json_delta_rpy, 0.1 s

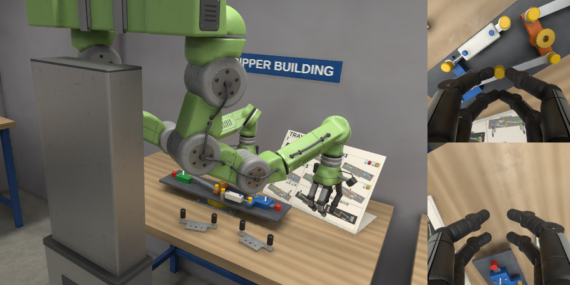R 429 -399 1009, 0 0 -100, -94 34 0, 23, tips 19 -19 147, 18 19 147, -18 19 147, -18 -19 146. L 525 -66 977, 0 1 -100, 58 81 1, 11, tips 19 14 146, 18 -13 146, -18 -5 146, -18 6 146. Base. Camera -572 -625 1534, 80 51 -32, 55 -83 4

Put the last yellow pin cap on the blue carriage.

{"left": {"position": {"x": 1.6, "y": -19.2, "z": -0.4}, "rotation": {"roll": 0.1, "pitch": 0.2, "yaw": 1.7}, "grip": 0.00}}
